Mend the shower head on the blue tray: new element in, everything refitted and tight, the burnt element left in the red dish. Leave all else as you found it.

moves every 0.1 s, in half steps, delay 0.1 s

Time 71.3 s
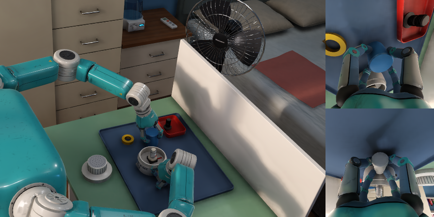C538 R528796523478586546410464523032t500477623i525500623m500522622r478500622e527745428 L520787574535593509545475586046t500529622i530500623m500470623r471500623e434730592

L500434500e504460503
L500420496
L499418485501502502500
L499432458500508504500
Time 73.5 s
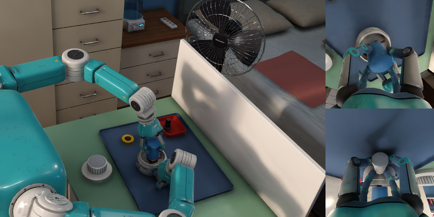C538 R528796523478586546410464523032t500477623i525500623m500522622r478500622e527745428 L521774542529596501564480575046t500529622i530500623m500470623r471500622e444721580

L499524498
L499520498
L499514498
L497508499
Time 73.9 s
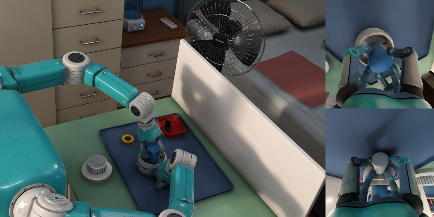C538 R528796523478586546410464523032t500477623i525500623m500522622r478500622e527745428 L521779542529596501564480575046t500529622i530500623m500470623r471500622e445724580

L497502499
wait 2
Lt500487495i479500492m501520492r520500492
L500498500t500499500i499500500m500501500r501500500
Lt500501500i501500500m500499500r499500500
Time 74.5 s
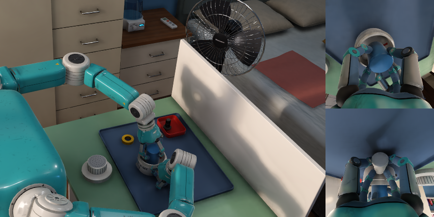C538 R528796523478586546410464523032t500477623i525500623m500522622r478500622e527745428 L521780542529596501563480575046t500529622i530500623m500470622r471500622e445725580

L499496498t500502500i502500500m500498500r498500500
L497488499t500503500i503500500m500497500r497500500
L497476499t500508500i508500500m500493500r492500500
L493456499500496500500t500516500i515500500m500485500r484500500
